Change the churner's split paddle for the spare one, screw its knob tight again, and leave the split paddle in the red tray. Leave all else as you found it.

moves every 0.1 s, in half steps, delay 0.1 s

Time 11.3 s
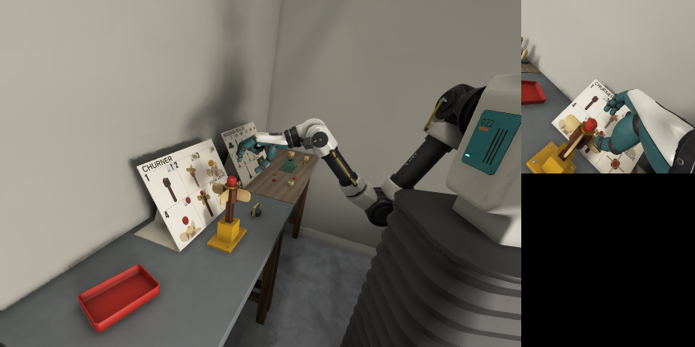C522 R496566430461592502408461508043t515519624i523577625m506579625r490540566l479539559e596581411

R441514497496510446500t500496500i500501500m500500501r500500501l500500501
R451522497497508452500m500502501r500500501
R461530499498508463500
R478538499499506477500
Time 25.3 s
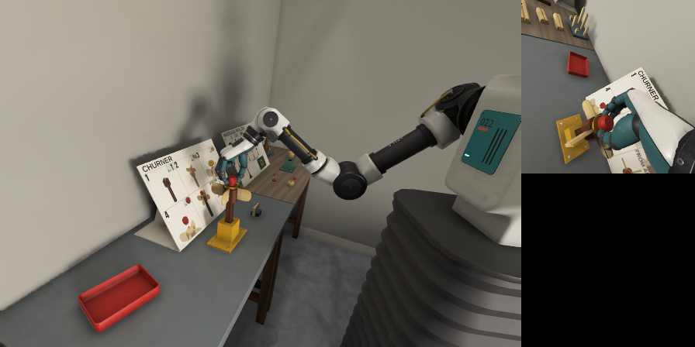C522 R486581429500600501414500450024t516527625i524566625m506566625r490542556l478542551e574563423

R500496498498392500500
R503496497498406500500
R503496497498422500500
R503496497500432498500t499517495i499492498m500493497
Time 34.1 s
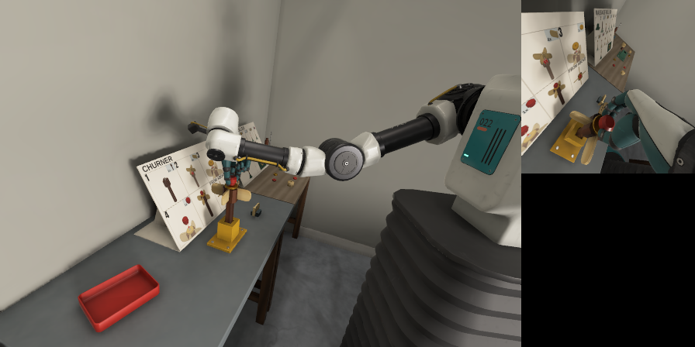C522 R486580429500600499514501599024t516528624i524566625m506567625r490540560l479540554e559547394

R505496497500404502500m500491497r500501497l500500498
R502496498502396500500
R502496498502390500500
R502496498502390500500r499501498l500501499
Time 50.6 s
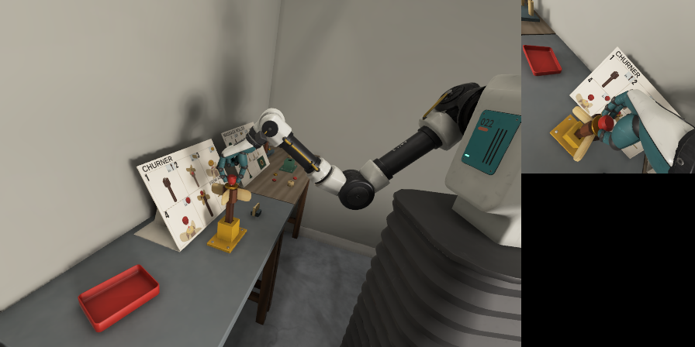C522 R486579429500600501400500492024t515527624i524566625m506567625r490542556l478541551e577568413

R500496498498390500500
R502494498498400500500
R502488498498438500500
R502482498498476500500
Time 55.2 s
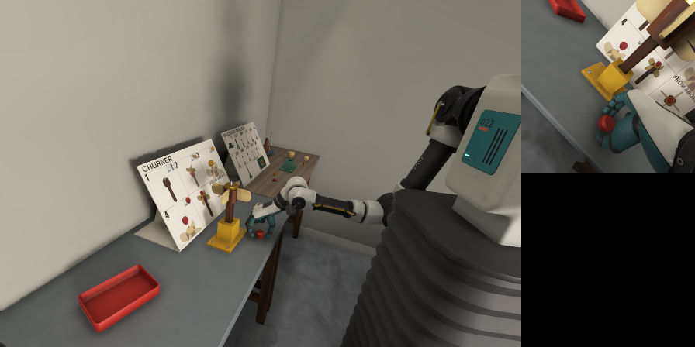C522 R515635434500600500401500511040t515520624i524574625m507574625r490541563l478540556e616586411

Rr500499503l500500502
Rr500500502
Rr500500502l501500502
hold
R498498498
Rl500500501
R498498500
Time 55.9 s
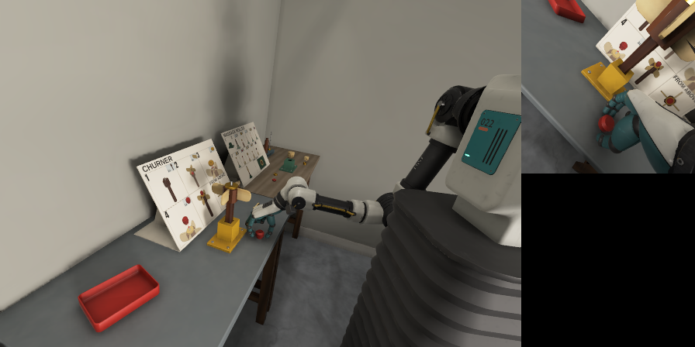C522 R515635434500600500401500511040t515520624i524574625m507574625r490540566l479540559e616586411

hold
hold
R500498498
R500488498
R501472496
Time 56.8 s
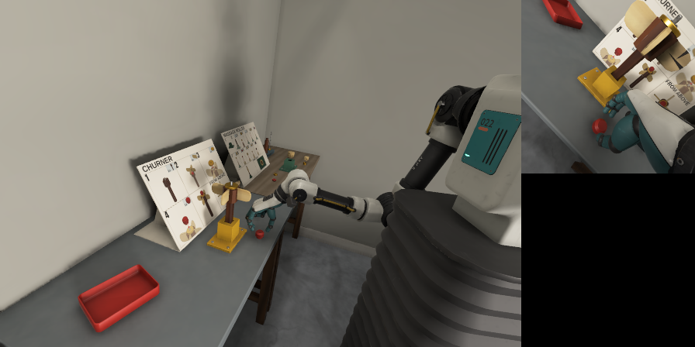C522 R515623434499600500401499511040t515520624i524574625m507574625r490540566l478540559e615586412

R500456498
R500476498
hold
hold
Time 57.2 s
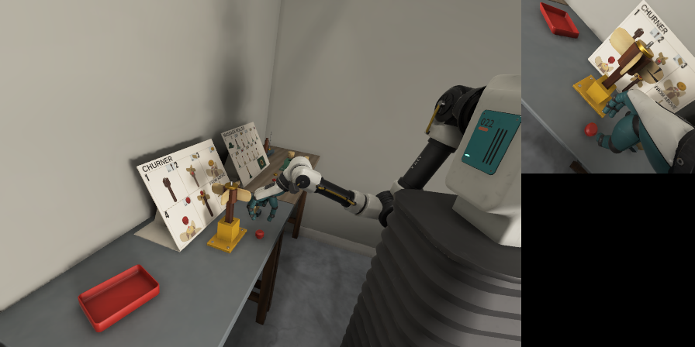C522 R515616434500600500401500511040t515520624i524574625m507574625r490540566l478540559e614586413

hold
Rt499499500i499502501m500499500
Rt499492501i498509502m499492497
Rt499481501i495520501m498478480
Rt500474499i493525498m499472461
Rt501477498i494520497m501481457
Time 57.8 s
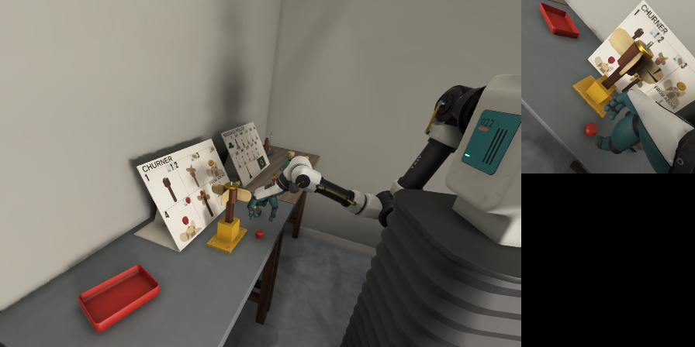C522 R515616434500600500401500511056t514502625i519595626m505550602r490540566l478540559e614586413

Ri496511497
hold
Rm500500497
hold
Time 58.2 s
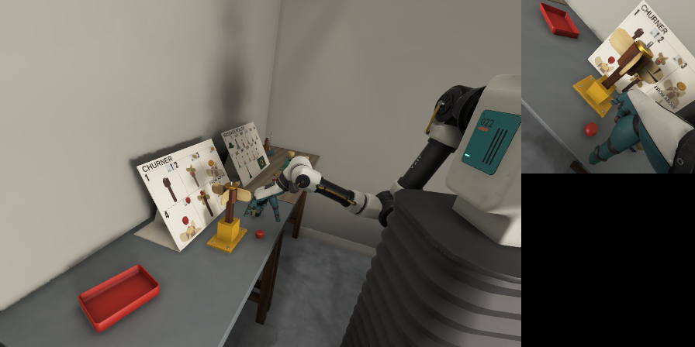C522 R515616434500600500401500511072t515488623i515606623m506543575r490540566l478540559e614586413

hold
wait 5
R504478499500496500500t500510501i500490502
R511458498500492500500t500516500i500482498
R518432500500488500500t500514498i500484496
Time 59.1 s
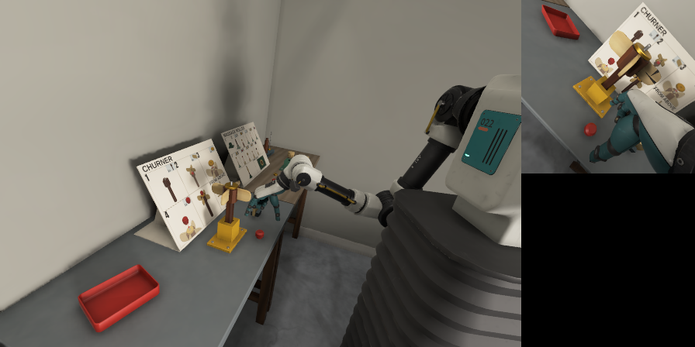C522 R516611434500600500400500508051t516501624i515590624m506543575r490540566l478540559e614586415

R524414501500486500500t499511492i500486486
R526398504500482500500t500512485i501488485
R524394503500480498500t501510486i501494491
R509394504500478498500t501505492i501497496
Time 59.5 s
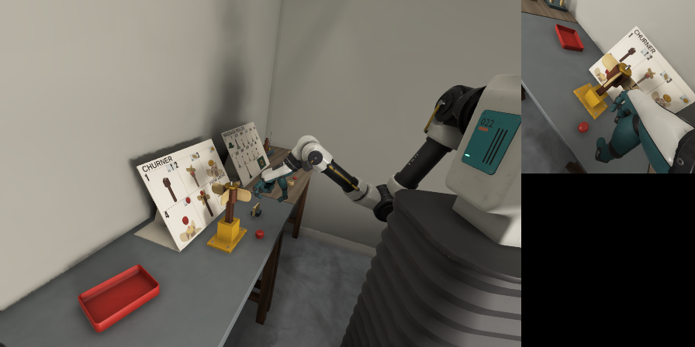C522 R521593435499600501400499497031t516514610i516577609m506543575r490540566l478540559e613583425

R488402506498478498500t499502499i500499500
R459422507498476500500t500509499i501492497m500500497r500500498l501500498
R433444507500476500500t500503499i501496498m500500499r500500499l501500500
R410466508500478500500t501508497i501492497m500500498r500500498l500500498
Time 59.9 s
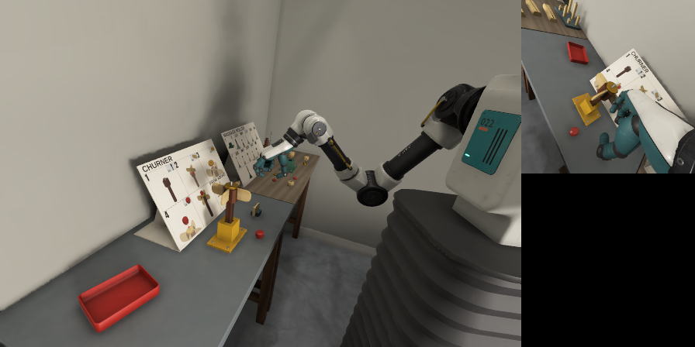C522 R513577437500600500402500480022t516521608i517571606m506543573r490540565l479540558e599576434

R396482507500480500500t500497499i499505501m500500502r500500501l500500501
R395494502500480500500
R400500498500480500500
R423504488502482502500
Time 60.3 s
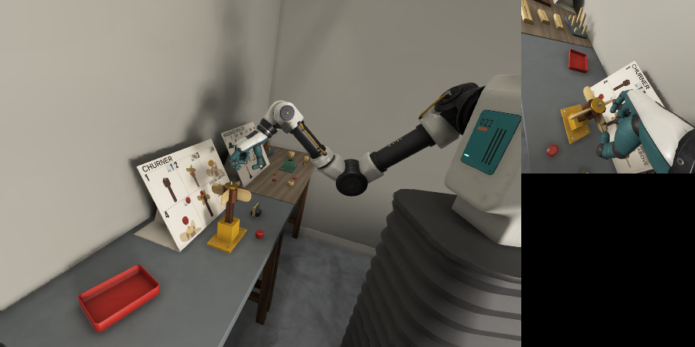C522 R489576438501600499407501464026t516518607i516576607m506543575r490540566l479539559e579566429

R450508478502486502500
R481516467502490502500
R503522460502492502500
R512532466500494502500
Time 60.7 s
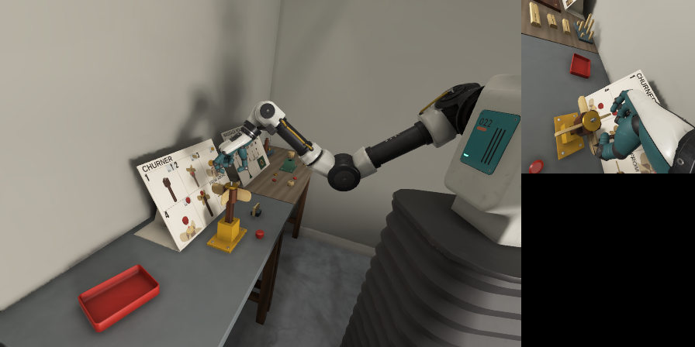C522 R485579432500600500410500457027t516518607i516576607m506543575r490540566l479540559e574564423

R507534479500496500500
R502522490
hold
R502498498
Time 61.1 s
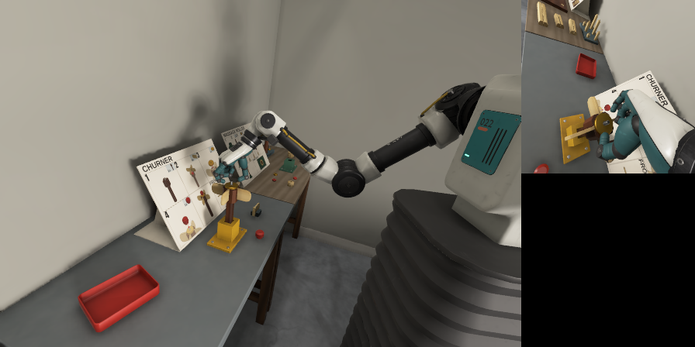C522 R486584430501600500410501456027t516518607i516576607m506543575r490540566l479540559e576566421

hold
hold
hold
R503496497
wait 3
R503504497
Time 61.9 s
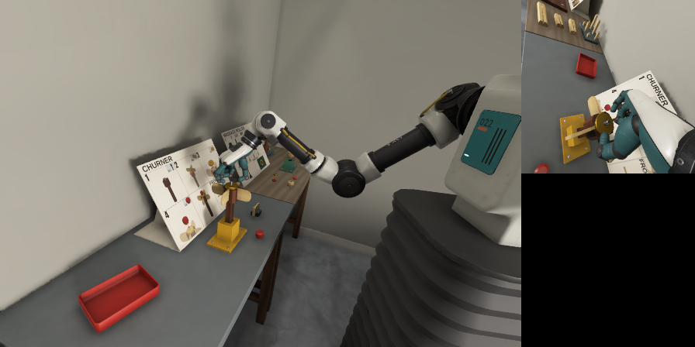C522 R486584430501600500410500456027t516518607i516576607m506543575r490540566l479540559e576566421

R502514498500500502500
R502520498
R502518498
R503510497
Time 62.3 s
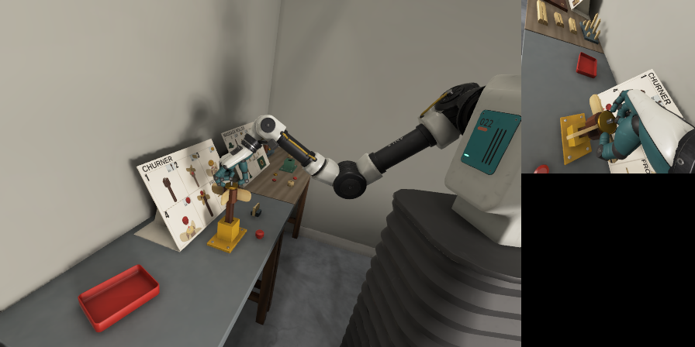C522 R486588430500600500410500456027t516518607i516576607m506543575r490540566l479540559e578567421

hold
R500504498
R500504498
Ri500499501
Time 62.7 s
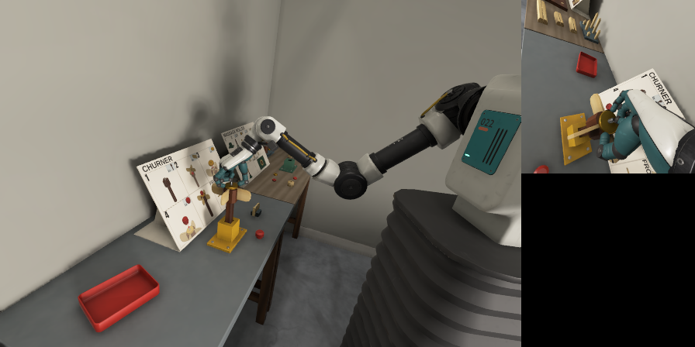C522 R486588430499600500410499456027t516518606i516576607m506543575r490540566l479540559e578567421

Rt501503500i500497501
Rt502512500i502488501
Ri500501500
Rt500502499i500498499m500500499
Rt500504497i501492496m501500497r500500497l500500498
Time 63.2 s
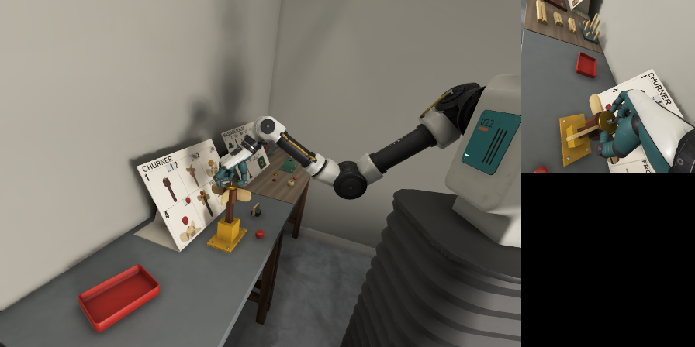C522 R486588430499600500410499456022t517523607i516576608m506543575r490540566l479540559e578567421

Rt500507497i502486495
Ri502489497m500500497r500500497l501500497
R503494497t501510498m500500497r500500497
R503486497m500500497r500500497l501501498
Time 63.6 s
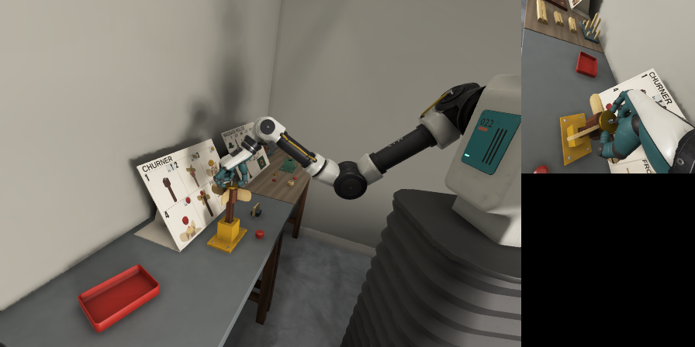C522 R486589430500600500410500456023t516521606i517574606m506544571r490540563l479540556e578567421

R502478498m500500497r500500497l500500498
R502470498
R503464497m500500497r500501497l500500498
R503464497
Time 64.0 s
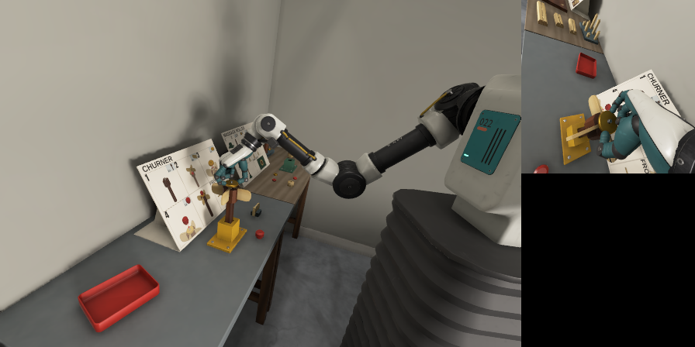C522 R486585430500600500410500456023t516520606i517573607m506544567r490540559l479540554e577566421

R502474498t501511497m500500497r500501498l500501498
R502486498
R500494498m500501498r500501499
hold
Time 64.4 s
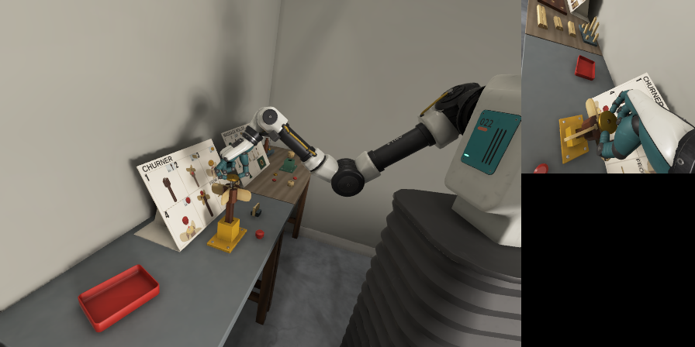C522 R486581430500600500410500456023t517521606i517573607m506544564r490541557l478541552e576565422

Rm500501499r499501499l500501499
R503478497502502500500
R506458499502506500500
R521438507500510500500
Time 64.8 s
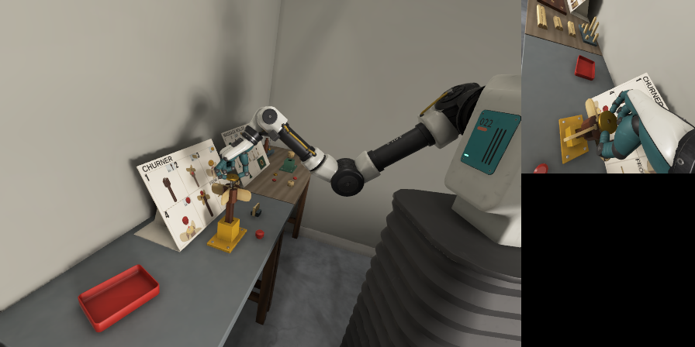C522 R486578430500600500410500457024t517521606i517573607m506545563r490542556l478542551e575564421

R541432518500514500500
R567440532500516500500
R588460545500518500500
R599482553500518500500
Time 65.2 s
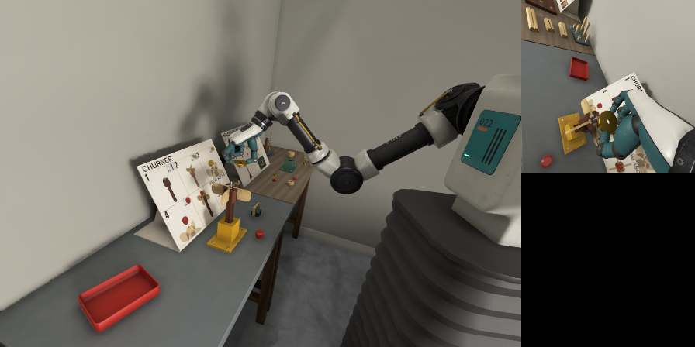C522 R499566436499600500405499468024t517521606i517573607m506545563r490542556l478542551e581567430

R600500554498518498500
R596524549498518498500
R585548542500518498500
R565574529500518500500
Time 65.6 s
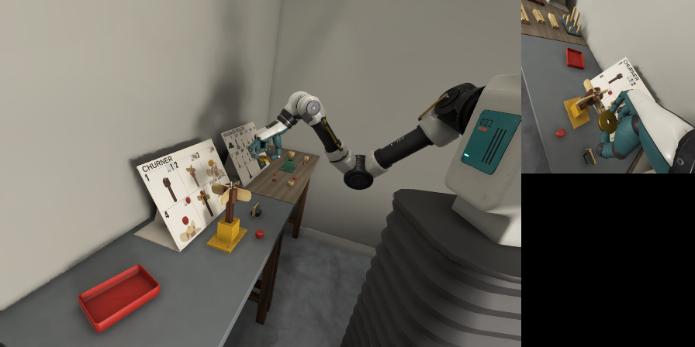C522 R516569446499600501402499479024t517521606i517573607m506545563r490542556l478542551e607568452

R541592518498518500500
R519604506498516500500
R506612501500516498500
R498614498502516498500
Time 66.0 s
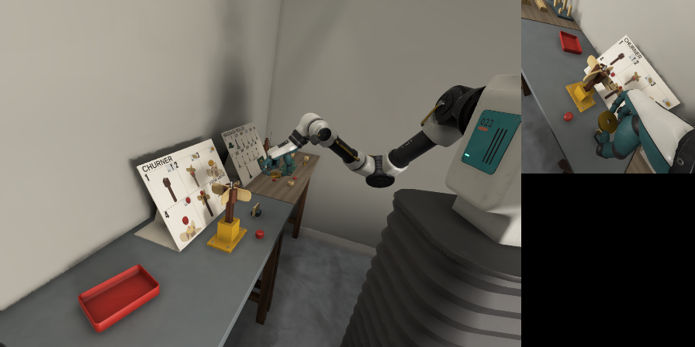C522 R524589450499600500400499492024t517521606i517573607m506545563r490542556l478542551e622574449

R498612498502514500500
R500612500502514500500
R500614500500516500500
R500608498502514500500
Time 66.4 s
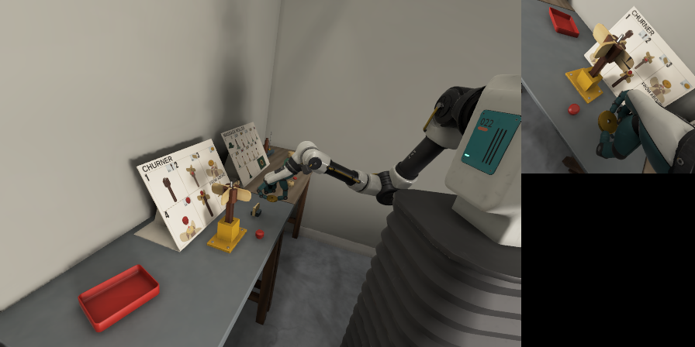C522 R524617450500600500400500504024t517521606i517573607m506545563r490542556l478542551e625581435

R500604498502512500500
R500590498502508500500
R498568498502506502500
R498544498
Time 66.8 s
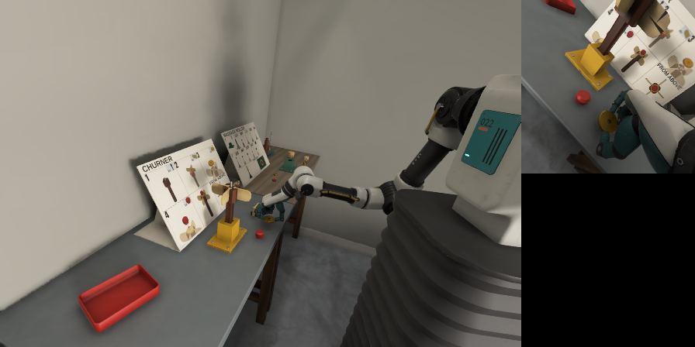C522 R524635450500600500401500510024t517521606i517573607m506545563r490542556l478542551e625584427

R500530498t501509498i501492498r500501500
R500514498t500504499i500496499
Rt500499500i500501500r500499500
R500500500t498497500i500503500r500499500
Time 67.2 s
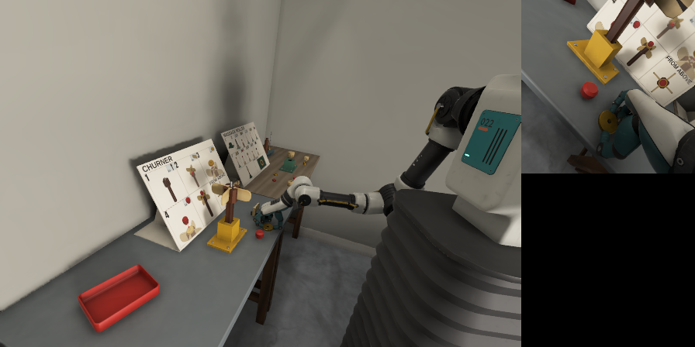C522 R524640450499600501401499511024t517520606i517574607m506545563r490543556l478542551e624585426

Rt499496501i500504500
hold
Ri500501500
Rt499497500
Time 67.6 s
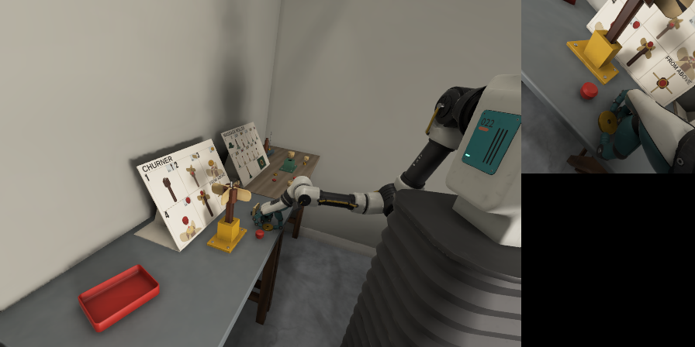C522 R523640450499600501401499511028t516518607i517577607m506545563r490542556l478542551e624585426

hold
hold
R502490498t501497500
R502478498
R500462498m500499502r500500502l500499501
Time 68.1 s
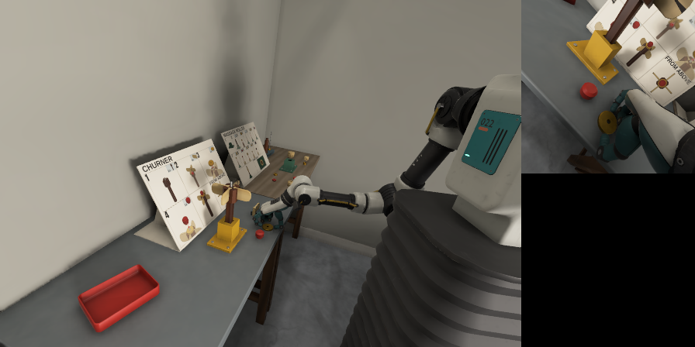C522 R524638450499600501401499511031t516515607i517577607m506545563r490542556l478542551e624585427

R500454498t500501500i499500500m500499506r500500504l500498504
R501456496m500498507r500499503l501497504
R498464498m500499507r500499506l501499505
R498478498m500500505
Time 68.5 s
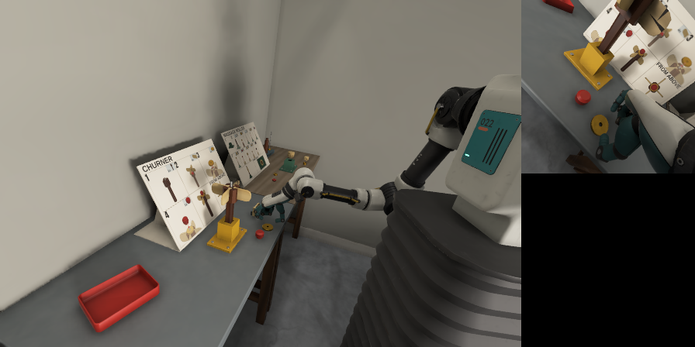C522 R524631450499600501401499511029t516516607i516577607m506543571r490541561l478539556e625584429

Rr500500504l500501503
R500496498m500501502r500500502l500500502
Rr500500502
hold
Rl501500501
hold
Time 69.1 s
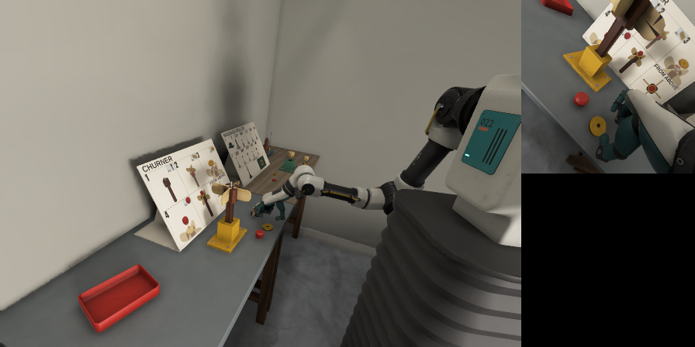C522 R524629450499600501401499511029t516516607i516577607m506544574r490540566l479539560e625584429

R498500500
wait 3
Rt500499501i500502503m500500501
Rt501495508i500507511m499501512
Rt502486515i502517517m498511533
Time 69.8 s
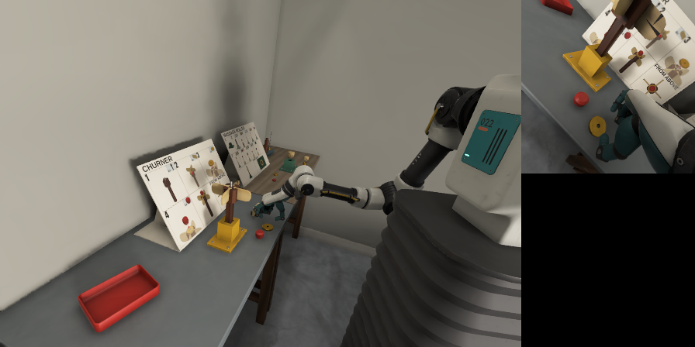C522 R523630450499600501401499511031t516516608i516579610m506544575r490540566l479539560e625584429

Rt499478514i506523513m499541546
Rt499478507i505516505m501554535
Rt499487501i505505500m502547514
Rt499494499i503502499m502526501
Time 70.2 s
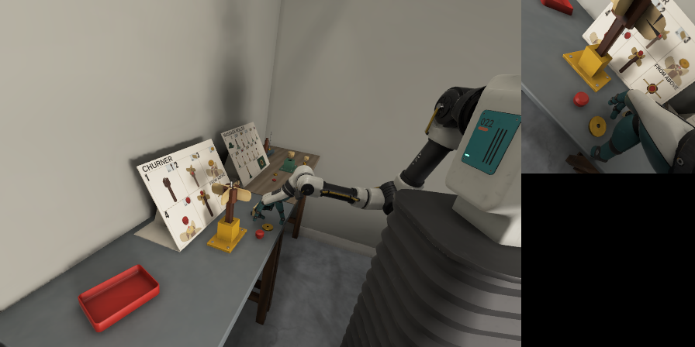C522 R523630450499600501401499511091t516491624i521604625m505590625r490540566l479539560e625584429

hold
hold
R495482503496502501500t500504501i500495501m500494500
R492464508489502502500t500512501i500484501m500487500
